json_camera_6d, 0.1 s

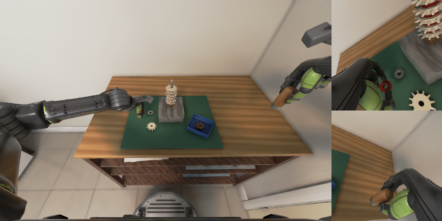R 358 -45 358, -1 66 75, 40 -69 60, 19, tips 14 28 124, 24 65 126, 5 60 124, -10 43 56, -22 42 51. L -121 13 639, 14 66 74, 0 75 -66, 12, tips 18 -28 106, 17 -66 108, 6 -44 66, -10 -41 59, -21 -41 53. Base. Head 0 49. Camera 1350, 0 -66 -75
{"right": {"position": [0.358, -0.045, 0.358], "rotation": [-0.915, -0.310, 0.260, 0.404, -0.688, 0.603], "gripper": 0.019, "thumb": [0.014, 0.028, 0.124], "index": [0.024, 0.065, 0.126], "middle": [0.005, 0.060, 0.124], "ring": [-0.010, 0.043, 0.056], "little": [-0.022, 0.042, 0.051]}, "left": {"position": [-0.121, 0.013, 0.639], "rotation": [0.991, -0.092, -0.100, 0.003, 0.750, -0.662], "gripper": 0.012, "thumb": [0.018, -0.028, 0.106], "index": [0.017, -0.066, 0.108], "middle": [0.006, -0.044, 0.066], "ring": [-0.010, -0.041, 0.059], "little": [-0.021, -0.041, 0.053]}, "base": [0.000, 0.000, 0.000], "head": [-0.002, 0.849]}

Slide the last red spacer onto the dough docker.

{"right": {"position": [0.358, -0.045, 0.358], "rotation": [-0.914, -0.311, 0.259, 0.404, -0.687, 0.603], "gripper": 0.004, "thumb": [0.018, 0.049, 0.117], "index": [0.021, 0.047, 0.119], "middle": [0.005, 0.054, 0.121], "ring": [-0.010, 0.043, 0.056], "little": [-0.022, 0.042, 0.050]}, "left": {"position": [-0.115, -0.025, 0.600], "rotation": [0.991, -0.090, -0.099, 0.002, 0.748, -0.664], "gripper": 0.008, "thumb": [0.017, -0.030, 0.105], "index": [0.019, -0.063, 0.107], "middle": [0.006, -0.044, 0.066], "ring": [-0.010, -0.041, 0.059], "little": [-0.021, -0.040, 0.054]}, "base": [0.000, 0.000, 0.000], "head": [0.000, 0.847]}
